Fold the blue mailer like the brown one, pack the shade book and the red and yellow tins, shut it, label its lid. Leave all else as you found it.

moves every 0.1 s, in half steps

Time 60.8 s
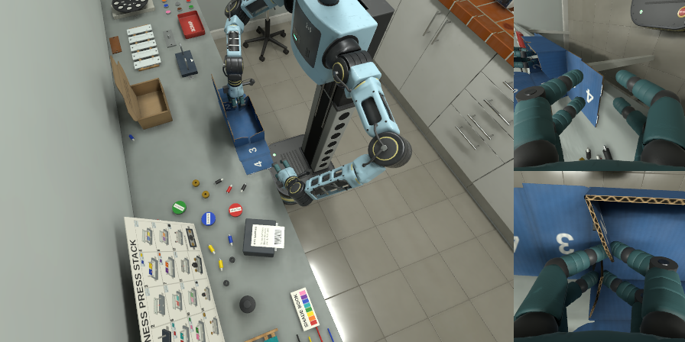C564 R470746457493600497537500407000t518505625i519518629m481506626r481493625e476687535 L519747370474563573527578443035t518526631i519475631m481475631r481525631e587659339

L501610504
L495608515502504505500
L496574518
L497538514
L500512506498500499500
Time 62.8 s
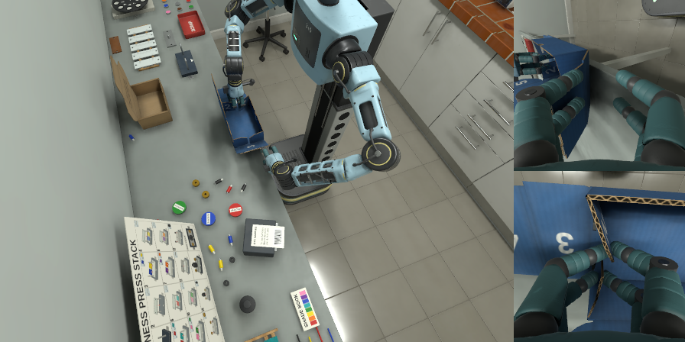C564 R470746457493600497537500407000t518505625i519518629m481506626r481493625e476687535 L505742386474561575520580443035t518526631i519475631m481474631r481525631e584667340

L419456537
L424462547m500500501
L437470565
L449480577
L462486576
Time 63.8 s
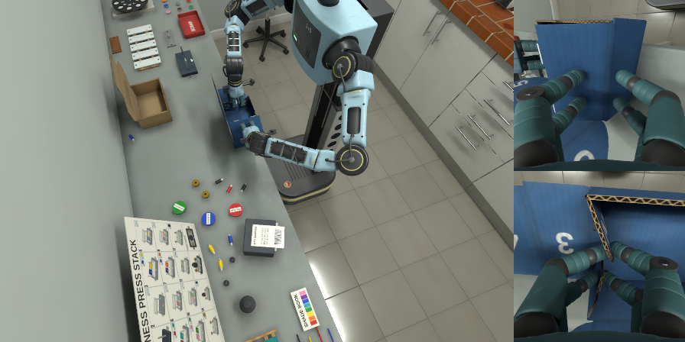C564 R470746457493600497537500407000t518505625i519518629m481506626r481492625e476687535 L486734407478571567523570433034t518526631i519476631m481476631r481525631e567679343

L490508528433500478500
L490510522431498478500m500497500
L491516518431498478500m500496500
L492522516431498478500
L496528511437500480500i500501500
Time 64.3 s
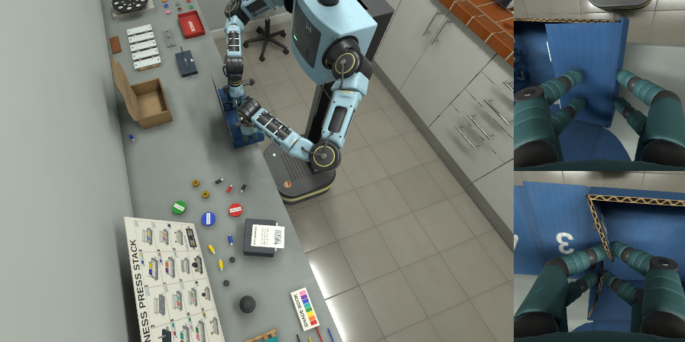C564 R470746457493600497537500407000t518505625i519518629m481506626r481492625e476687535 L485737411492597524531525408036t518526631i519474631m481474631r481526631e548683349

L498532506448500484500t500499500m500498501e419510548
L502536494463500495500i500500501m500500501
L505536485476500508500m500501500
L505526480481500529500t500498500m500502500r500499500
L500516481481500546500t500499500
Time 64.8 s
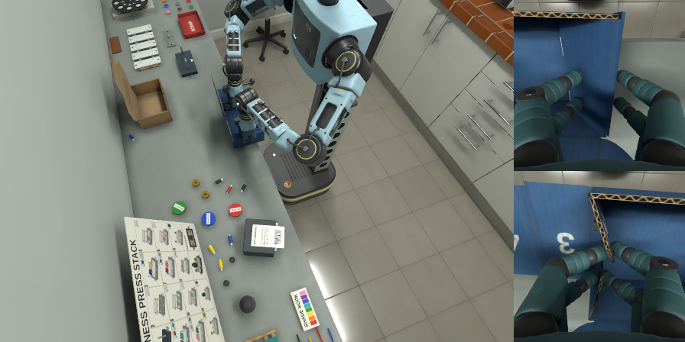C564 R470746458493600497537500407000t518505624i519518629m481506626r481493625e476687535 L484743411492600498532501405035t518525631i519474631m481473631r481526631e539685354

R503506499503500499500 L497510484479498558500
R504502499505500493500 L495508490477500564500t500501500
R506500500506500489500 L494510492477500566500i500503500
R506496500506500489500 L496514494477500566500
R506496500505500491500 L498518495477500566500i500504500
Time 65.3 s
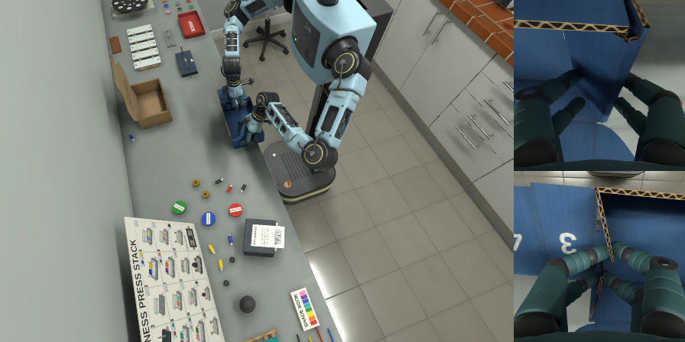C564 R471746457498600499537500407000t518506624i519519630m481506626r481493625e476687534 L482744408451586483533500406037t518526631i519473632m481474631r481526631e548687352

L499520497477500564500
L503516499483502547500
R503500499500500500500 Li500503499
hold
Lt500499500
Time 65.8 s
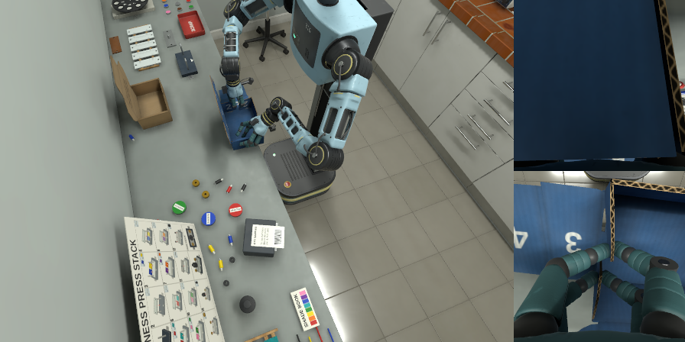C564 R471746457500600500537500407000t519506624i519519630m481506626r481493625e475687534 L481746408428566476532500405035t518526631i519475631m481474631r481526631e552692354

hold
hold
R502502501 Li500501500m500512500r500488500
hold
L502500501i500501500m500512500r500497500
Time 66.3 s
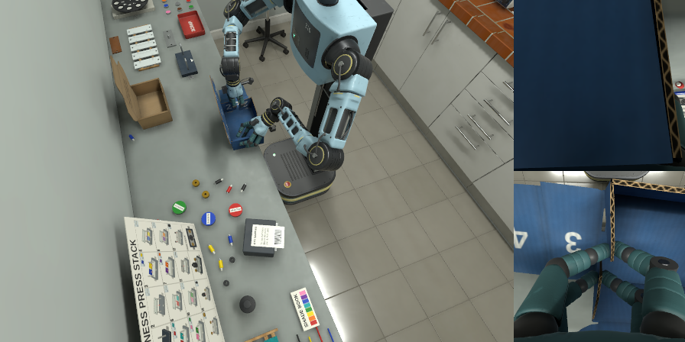C564 R471746457500600500537500407000t519506624i519519630m481506626r481493625e475687534 L481747407428565476532500405035t518525631i519474631m481482631r481521632e552692354

Lt500487496i500519494m500513494r500484493
Lt500476490i500537483m500527483r500468482
Lt500469485i500545472m500535473r500457470
Lt500477488i500530481m500531476r500463474
Lt500477489i500527481m500532476r500464475
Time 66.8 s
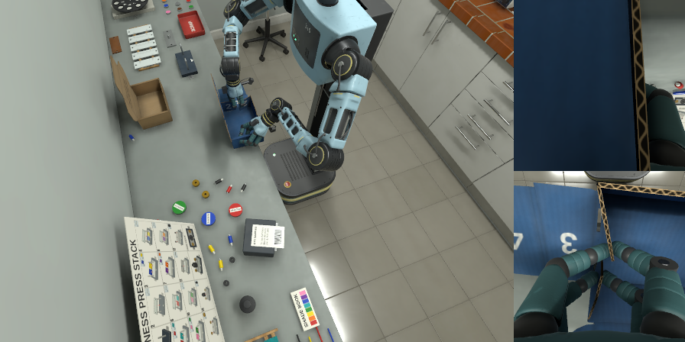C564 R471746458500600500537500407000t518506624i519519630m481506626r481492625e476687534 L481747407429566476532500405003t518513627i519494625m481493627r481511628e553692354

hold
L501496504i500528481
Li500528480
L501494504
R501500498500502500500 L499496504
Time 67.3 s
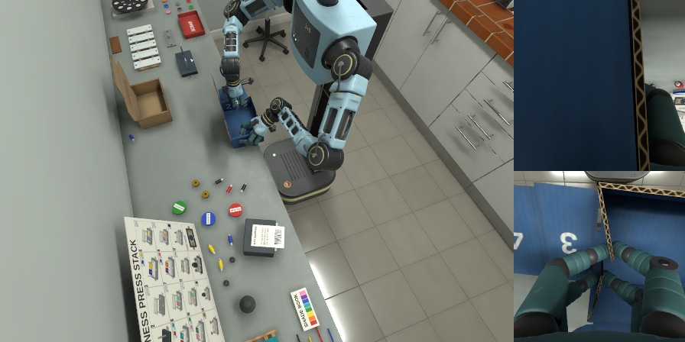C564 R471746458500600500537500407000t518506624i519519630m481506626r481492625e476687534 L481746407429566475532500405002t518513628i519494626m481493627r481511628e552692354

R497500497500504500500 L493496502499502502500i500528478m500532476
R495500496500506500500 L485498499499504502500
R493500495502506501500 L482498498502506501500
R495500496 L485500499502506501500
hold
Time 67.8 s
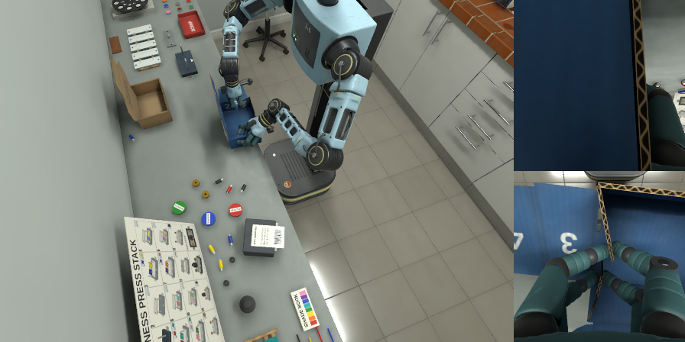C564 R470746457500600500534500406000t518506624i519519630m481506626r481492625e475687533 L478747406428566477530500405002t518513628i519494626m481493627r481511628e552691354

R501500498500502500500 L497498501
Li500529477m500532477r500465475
hold
hold
L501502504t500482492i500524483m500524486r500471483
L501504504499500502500t500488495i500517489m500516491r500478489
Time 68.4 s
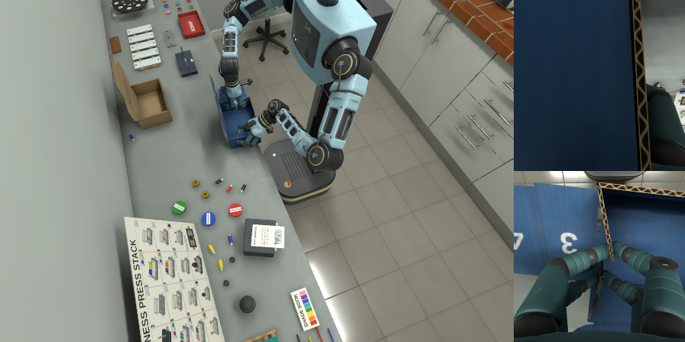C564 R470746457500600500533500406000t518506624i519519630m481506626r481492625e475687533 L478747406428565478529500404002t518513628i519494626m481493627r481511629e552691353

L501508504499500504500t500492497i500512493m500511495r500484493
L501508503t500494498i500509495m500507497r500487495
L501512503t500496499i500507496m500504499r500490496
L501514503499502502500t500497500i500505498m500502500r500492497
R501500498 L499518502499502502500t500497500i500503499m500503499r500493498
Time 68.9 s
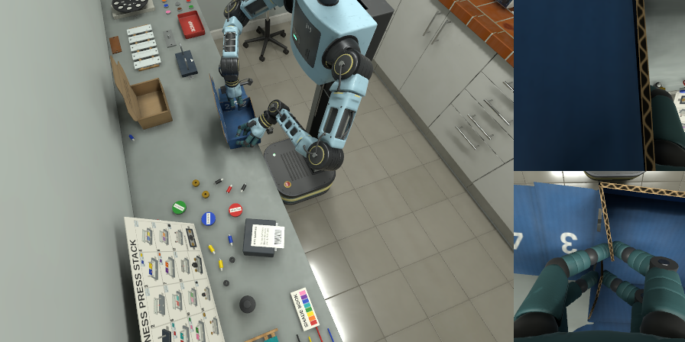C564 R470746457500600500533500406000t518506624i519519630m481506626r481492625e475687533 L477747407426564477530500404004t518515629i519494626m481491628r481513629e552692354

L499518502499502504500t500497500i500501500m500503499r500494498
Lt500497499m500502499r500494498
L500514500t500497499i500500501m500501500r500494498
L500512500501502503500i500499500m500499500
Lt500498499i500499500
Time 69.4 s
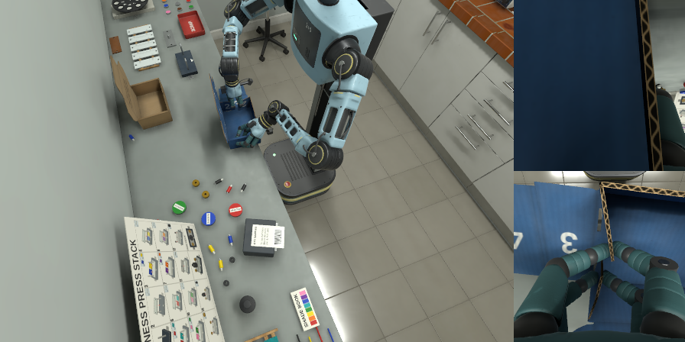C564 R470746457500600500533500406000t518506624i519519630m481506626r481492625e475687533 L477749407427564476530499405006t518516630i519493626m481492628r481514630e552692355

Lr500494498
Li500498502m500501499
hold
hold
R500500500500504500500t500512491i500481493m500489494r500512494 L501502498505504493500r500496499e494486492
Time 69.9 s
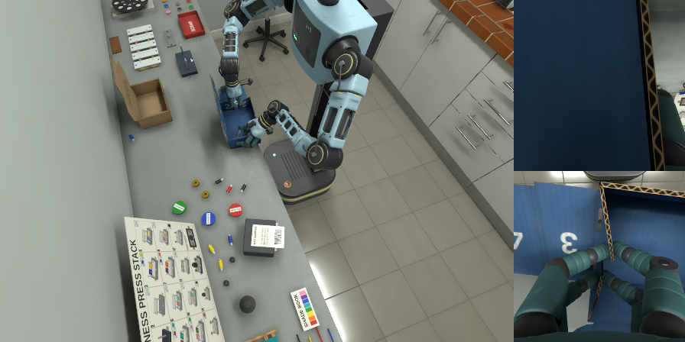C564 R470746457500600500533500406000t518506624i519519630m481506626r481492625e475687533 L477749407427564476530499405009t518516630i519491628m481491628r481514630e552692355

R501502503500506500500t500505497i500492498m500496498r500505498 L501496496507506481500t500499500i500500499r500498500
R501502504500508500500t500499500i500501500m500501500r500499500 L502490494508508471500t500501500i500500499m500499500r500501500
R502502507502510501500t500497500i500503500m500503500r500497500 L503484492509508467500t500503500i500498499m500497500r500503500
R501502509502510501500t500495500i500505500m500504500r500495500 L505482493511508464500t500506500i500495500m500495500r500505500
R503502510500510500500t500475504i500513500m500517503r500483503 L504480495511508464500t500516501i500481502m500479502r500517500
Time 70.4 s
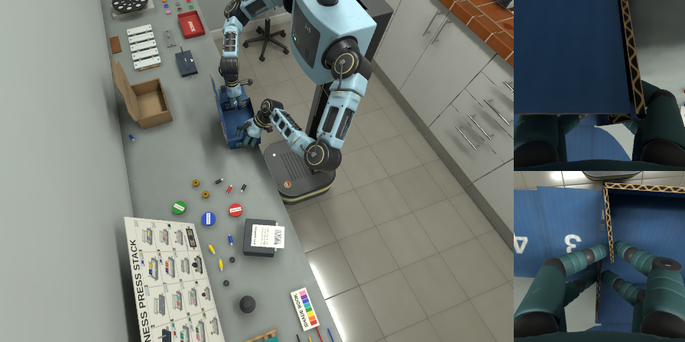C564 R470746458500600500527500404006t518501625i519523630m481510626r481488626e476687534 L478747405442580484526499403016t518520630i519488628m481487628r481518630e549687351

R503500510500510500500t500473505m500516504r500481504 L505480498511508462500t500527502i500468504m500468503r500528501
R504500508500510500500t500479505i500506501m500511504r500485505 L503482497511506464500t500524501i500468503m500469502r500527500
Ri500498501m500505503r500495503 L503486497507504473500m500479501r500519500
R503500503500504500500t500497501i500494500r500501501 Lt501506500i500488500m500489500
Rt500498500i500494500m500502500 Lt501503500
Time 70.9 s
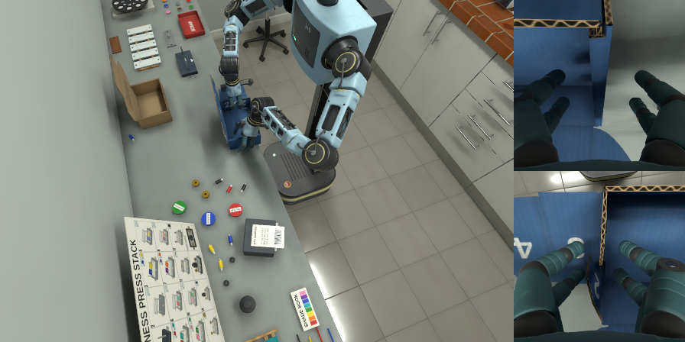C564 R470746459500600500522500403036t518476631i519528631m481524631r481474631e476687535 L479745405459590490522500402077t518547631i519454631m481454631r481547631e546682350

Rm500501500r500501500 Lr500502500
hold
Lm500499500
hold
hold
R503498503
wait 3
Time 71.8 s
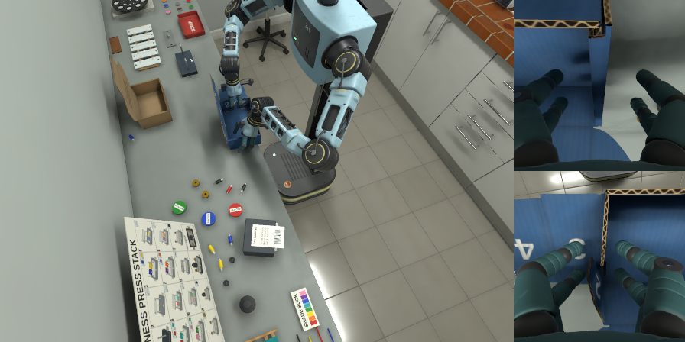C564 R470746460500600500522500403034t518474631i519525631m481525631r481474631e477687536 L479745405459591490522500402079t519548631i519453631m481452631r481548631e546682350

hold
R502474501 L502502505501500492500
R501448498 L500506511502500484500
R500424494 L501508515504500478500
R501416496496500499500 L500508517502500475500
R504424536477500494500 L500508517502500475500
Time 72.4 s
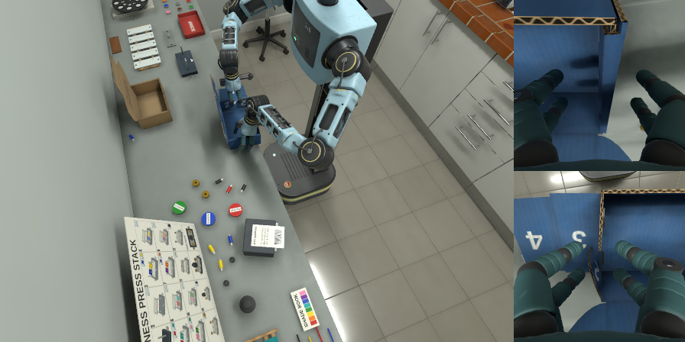C564 R470738459500600500522500403034t518474631i519525631m481525631r481474631e475685535 L479746406467594491522499402079t519548631i519453631m481452631r481548631e543683352

R509436584457500489500 L502508518502500475500
R513454624440500485500 L502508520502498475500
R518470640431498484500 L501508522502498475500
R523492646431498484500 L502508520502498475500
R523510646433500485500 L501508515503500473500
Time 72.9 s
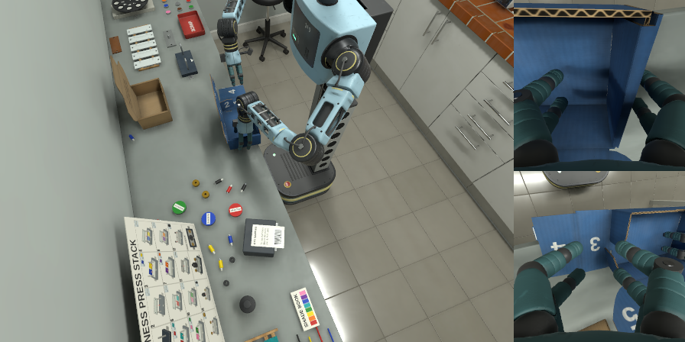C564 R473728480511592462521461410034t518474631i519525631m481525631r481474631e493666572 L479748411486599493523496403079t519548631i519453631m481452631r481548631e536684356

R517532644441502487500 L502510513503500473500
R509554643446506491500 L502510513502500475500
R504580637453506494500 L500512511502500484500
R505604623457506495500 L500514506
R503626580467504497500 L501518504
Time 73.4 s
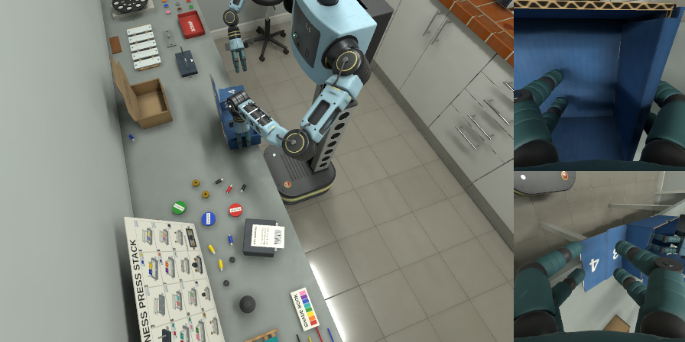C564 R477739507517570430515428432034t518474631i519525631m481525631r481474631e506645581 L479751413501600494522494403079t519548631i519453631m481452631r481548631e531685361

R503640533477502498500 L501518503
R504632495 L502518501
R508612477496500501500 L503518499
R507572479
R505538487 L503516499i500499500
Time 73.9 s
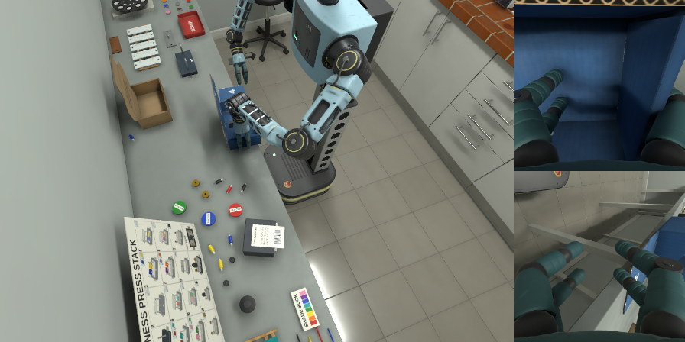C564 R477763509518561423513421441034t518474631i519525631m481525631r481474631e500665576 L479753414500600495522495403080t519549631i519452631m481452631r481548631e531686362

Lt499499500
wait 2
Lm500499500
hold
Lr500499500
R499498497 Lt501499500i500498501
hold
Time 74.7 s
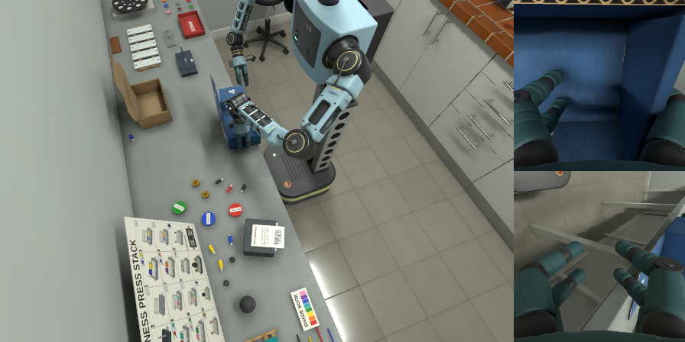C564 R477765508517562423514421440034t518474631i519525631m481525631r481474631e500667576 L479753414500600496522496402080t518548631i519452631m481452631r481549631e531686361

hold
hold
Lt500499500
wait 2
R505504479
R508504458e488510492
R510484453
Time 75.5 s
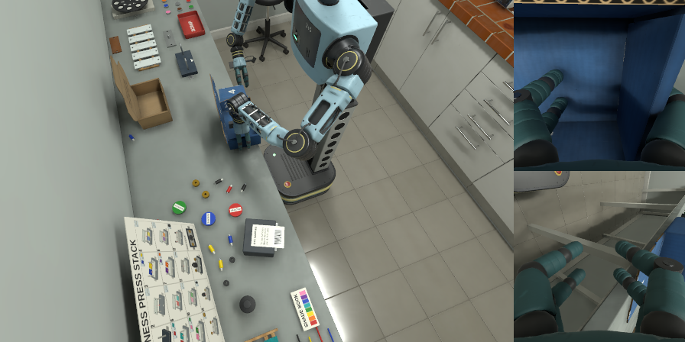C564 R478766506517562423514421440034t518474631i519525631m481525631r481474631e500668575 L479753414500600497522497402079t519547631i519452631m481452631r481548631e532686361

R509454463 Li500497501r500499501
R509426474500498500500 Lt499500500
R510412472m500506501 Lm500498501
R500412458498498499500m500508502 Lm500499501
R486420444m500509502 Lm500501500r500497500
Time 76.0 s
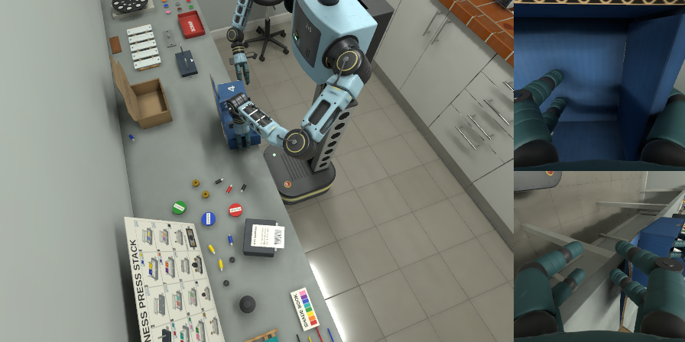C564 R479754500517562423514421440034t518474631i519525631m481520629r481474631e501659578 L479753414500600497522497402079t518548631i519453631m481451631r481549631e532686361

R468432434m500509502 Lm500501500
R455442431498500499500m500508502
R448448433
R446450432 Lt501500501
R448454426 Li500496500
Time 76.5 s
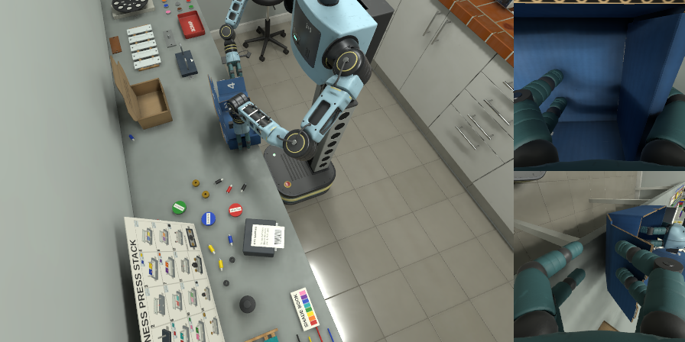C564 R471740486518560422514420441034t518474631i519525631m481529632r481474631e498660576 L479753414500600497522497403079t518548631i519452631m481451631r481547631e532686361

R456460421m500501500
R475468410 Lm500501499r500500501
R495478407m500500499
R507484415500500500500m500499500e463524466 L504514501t500497500i500505500m500506500r500493500
R511490427506500502500 Lt500495500i500510501m500509501r500489500
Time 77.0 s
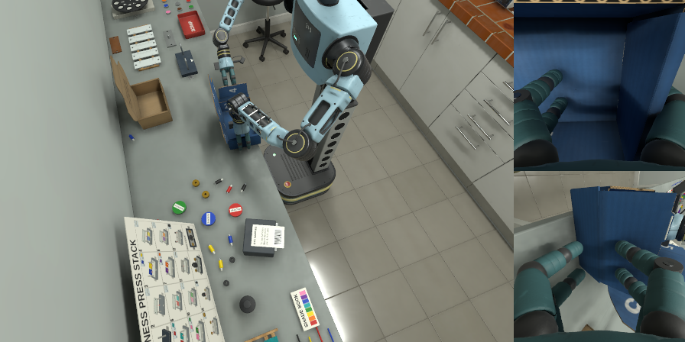C564 R466734469518560422514420441034t518474631i519525631m481527631r481474631e491666570 L479753413500600497522497403080t519548632i519452631m481453631r481547632e532686361

R511494440521500505500
R512498447540500508500
R511500457555500513500
R508504465565500515500 Li500508501m500505501r500495501
R504508470568502518500 Lt499500500i500506500m500503500r500497500
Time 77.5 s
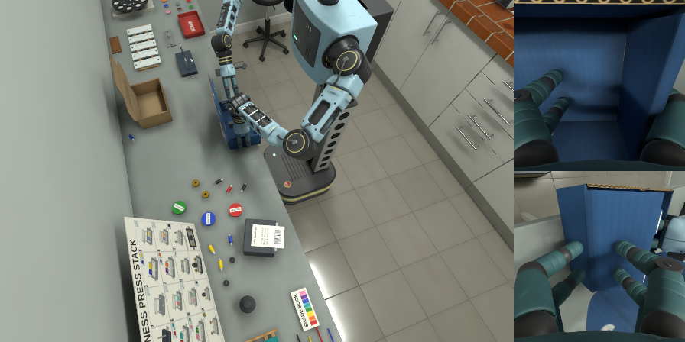C564 R468734459516576437517435426034t518474631i519525631m481524631r481474631e481667561 L479753414500600497522497403076t519545631i519453631m481455631r481544631e532686361

R502512475570502518500 Lt500501500i500504500m500501500r500498500
R502516477570502518500e431504384 Lt500502500i500503500m500500501r500499500
R502522482570502518500e437502374
R502528488564500516500 Lt500501500i500502501m500499501r500500501
R501532496555500513500 Lt500501500
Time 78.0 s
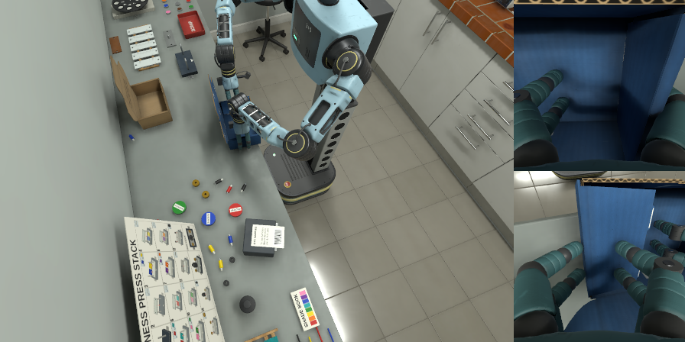C564 R469738455503599484522483404034t518474631i519525631m481526631r481474631e468668539 L479753414500600497522497402079t519548631i519452631m481454631r481545631e532686361

R499534508536500513500i500501500 Lm500498500
R498532518517500517500m500499500 Li500501500
R495526520501500532500i500501501
R492516516493500550500
R490510509487500561500 Lr500499500
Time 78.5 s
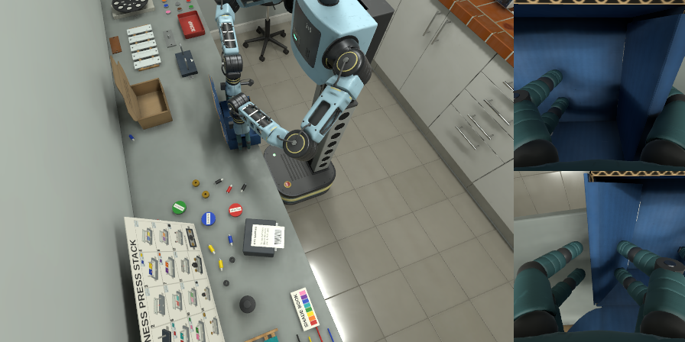C564 R467743457486599497523500403037t518474631i519528631m481526632r481474631e466670532 L479753413500600497522497403080t519549631i519452630m481454631r481546631e532686361

R490508505485500567500
R490510503484500569500i500497500
R491514501483500571500i500496499
R493518502483500571500i500495499e512544472
R495520502483500566500e512544466 Li500501501
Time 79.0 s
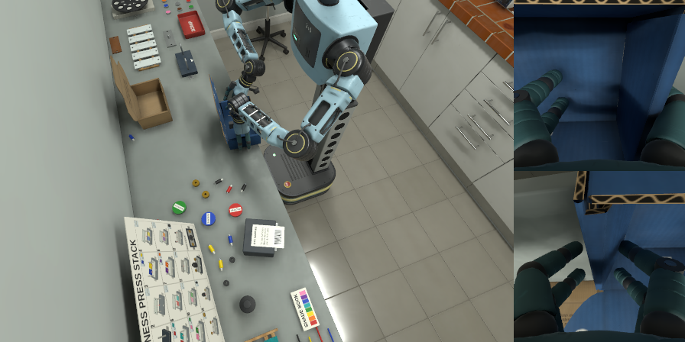C564 R464745457442580487522500403037t518474631i519528631m481526632r481474631e468676531 L479753413500600497522497403080t519549631i519452630m481454631r481546631e532686361

R497516501488500547500i500495499e510534472
R501510503493500527500i500495499
R501504503499500510500i500495499
Ri500495500
R499502504
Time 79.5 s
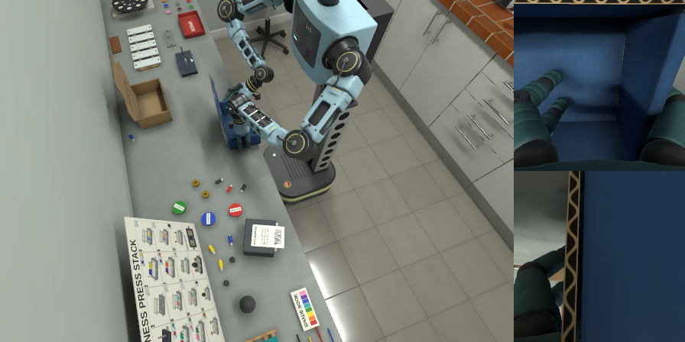C564 R464746457426566483522500403035t518474631i519526631m481526632r481474631e470680527 L479753413500600497522497403080t519549631i519452630m481454631r481546631e532686361

hold
Rt500505501i500498500m500493500r500505501
Rt500511501i500499500m500487500r500511501
Rt500512500i500500499m500487499r500512500
R499502504t500502498i500494498m500496498r500504498
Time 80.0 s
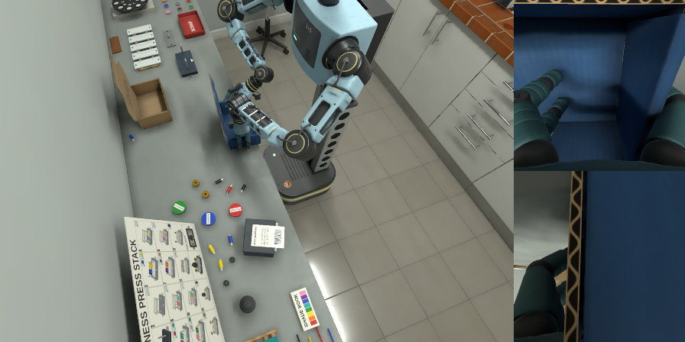C564 R464746457427566483522500403027t518483632i519526631m481517632r481482632e470680527 L479753413500600497522497403080t519549631i519452630m481454631r481546631e532686361

Rt500507495i500478493m500484492r500515493
R500500506t500517490i500463483m500470481r500528483 L504504501
R500500506t500524486i500455473m500462473r500536475 L504496499
R500500506m500465475r500535474 L507486498t500501500r500500499
R497500503t500521488i500462476m500467477r500535475 L504476495496498499500t500499500i500504501r500499500e494484494
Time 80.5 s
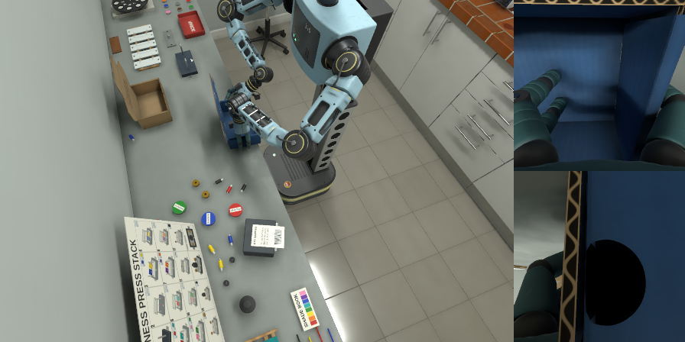C564 R463747457427566483522500402003t518490626i519509626m481509627r481490628e470680528 L479752413501600496522496403081t519549631i519451631m481452631r481546631e532686361

R477498492502494501500t500516492i500478487m500472481r500529480 L486470491498496499500i500501500r500503500
R454498481500490500500t500511496i500486494m500478488r500522487 L466470484498492499500t500499500
R433500474500488500500t500510496i500487494m500479489r500521488 L447470481500488500500
R423500471500486500500t500513494i500483491m500475485r500525484 L442470479500486500500r500501500
R421500472500486500500t500516491i500478487m500471481r500529481 L442470479500486500500
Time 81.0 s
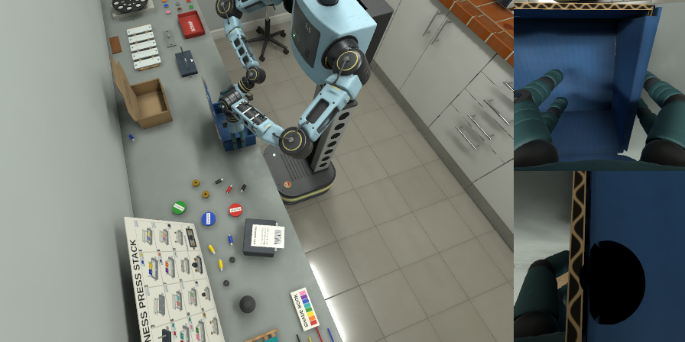C564 R454747454428566479528500404004t518490627i519510627m481509627r481490628e468677528 L472746410501600495528495404079t519548631i519452631m481452631r481548631e528683362

R426500474500486500500t500518489i500474484m500468477r500532477e488474498 L448472479499488502500
R447500481t500516491i500478487m500472481r500529480 L463478485499490502500
Rt500518490i500475484m500469477r500532477 L479488493
R491500497t500516491i500477486m500471480r500529479
Rt500511495i500484492m500477487r500523486
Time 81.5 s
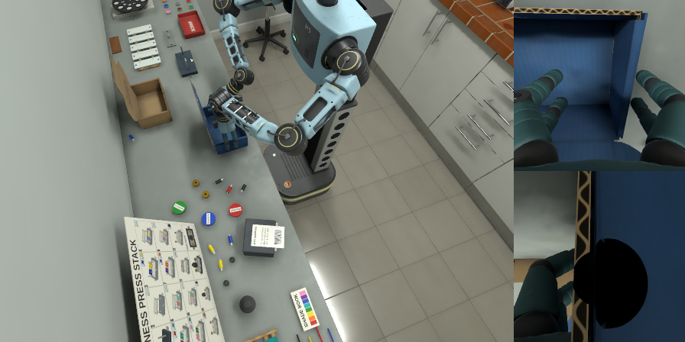C564 R444747450429566475534500406003t518490627i519510627m481509627r481490627e467673528 L465743408502600495534495406080t519548631i519452631m481452631r481548631e525681364

Rt500510495i500487493m500479488r500521487
hold
Rt500510495i500486493
hold
Rt500511494i500484492m500477486r500524485 L503500499
Rt500511495i500485493m500478487r500523486
Rt500510495i500486493m500479488r500522487 L503500499
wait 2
R503502499t500505498i500493497m500486493r500514492
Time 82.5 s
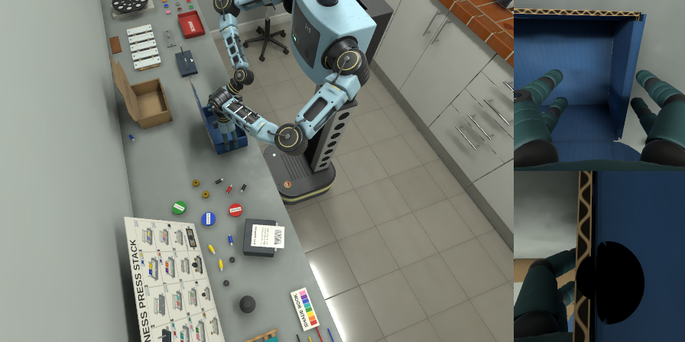C564 R444747450429566475534500406004t518490627i519510627m481509627r481490628e467673528 L465743407501600495534495406080t519548631i519452631m481452631r481548631e525681363

R503506499499500502500t500501500i500499500m500491496r500509495 L502500501
R503510499t500500501i500502501m500493498r500507497
R501512498499500504500i500503501m500494498r500507497
R501514498t500501500m500495498r500506497
R501516496t500500499i500496498m500496498r500505498
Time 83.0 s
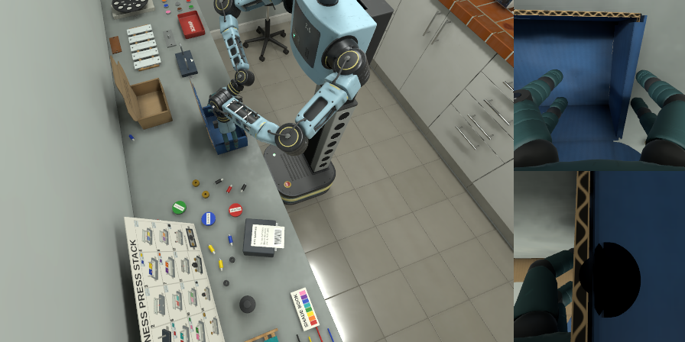C564 R444748450428564474534500406008t518488628i519513628m481510628r481489628e467674528 L465743408501600495534495406080t519548631i519452631m481452631r481548631e525681363

R503516497497500501500t500499500i500497499m500498499r500503499
R503518497497500503500t500499500i500499499m500499499r500502499
Rt500498501i500501500r500501500
R501516498t500501500i500499500m500496499r500504499
Rt500503500
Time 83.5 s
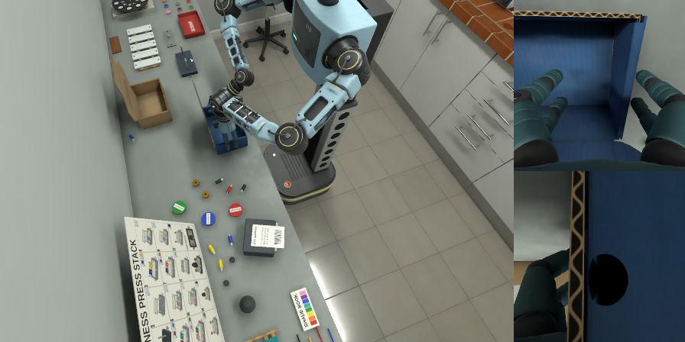C564 R444748449429566474534499406009t518486629i519511627m481510628r481487628e467674528 L465743408501600495534495406080t519548631i519452631m481452631r481548631e525681364

Rt500503500r500505499
Rm500497500
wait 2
R500510500500502506500t500501500m500499500r500502500 L491444507
R501504503501504504500t500500499m500500499r500500499 L490396509
R501498504499504502500t500498500i500502500m500502500r500498500 L521388478499502502500
